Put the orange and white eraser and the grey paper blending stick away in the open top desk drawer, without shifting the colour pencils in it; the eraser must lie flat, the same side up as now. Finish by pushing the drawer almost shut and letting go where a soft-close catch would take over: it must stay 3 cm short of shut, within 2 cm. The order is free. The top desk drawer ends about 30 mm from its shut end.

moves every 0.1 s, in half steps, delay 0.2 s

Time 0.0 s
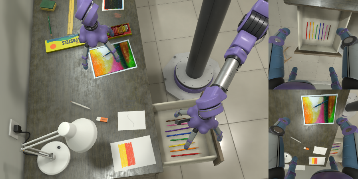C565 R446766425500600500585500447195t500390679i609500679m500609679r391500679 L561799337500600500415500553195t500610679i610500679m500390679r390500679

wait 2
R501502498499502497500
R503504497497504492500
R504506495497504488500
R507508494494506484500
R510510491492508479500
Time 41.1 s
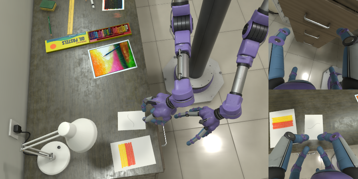C565 R505814358446584499558538572047t500467679i533500679m500533679r467500679 L563860356434574490428439533195t500610678i610500679m500390679r390500679

hold
hold
hold
hold
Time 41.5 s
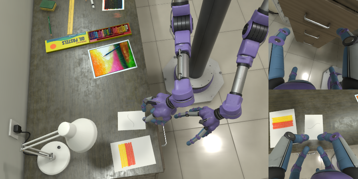C565 R505814358446584499558538572047t500467679i533500679m500533679r467500679 L563860356434574490428439533195t500610678i610500679m500390679r390500679

done
